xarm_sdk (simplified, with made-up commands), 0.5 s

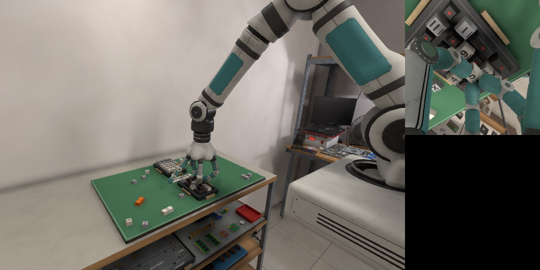R 514 170 53, 0 -1 -100, -100 6 0, 14, tips 0 -15 133, 102 -33 138, 9 12 133, -9 12 133, -103 -34 138. Base. Camera -27 583 415, 76 -58 -27, -60 -80 4
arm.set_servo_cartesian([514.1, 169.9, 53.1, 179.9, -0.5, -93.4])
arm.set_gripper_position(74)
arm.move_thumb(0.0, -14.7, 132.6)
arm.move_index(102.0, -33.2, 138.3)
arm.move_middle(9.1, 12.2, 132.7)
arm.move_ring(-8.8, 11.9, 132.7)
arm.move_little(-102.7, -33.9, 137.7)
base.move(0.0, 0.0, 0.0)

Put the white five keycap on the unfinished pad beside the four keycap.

arm.set_servo_cartesian([511.7, 183.2, 51.5, 180.1, 0.1, -87.1])
arm.set_gripper_position(0)
arm.move_thumb(0.0, -12.6, 131.5)
arm.move_index(106.2, -34.6, 134.1)
arm.move_middle(8.0, 10.8, 131.2)
arm.move_ring(-7.4, 10.5, 131.6)
arm.move_little(-102.5, -33.9, 137.8)
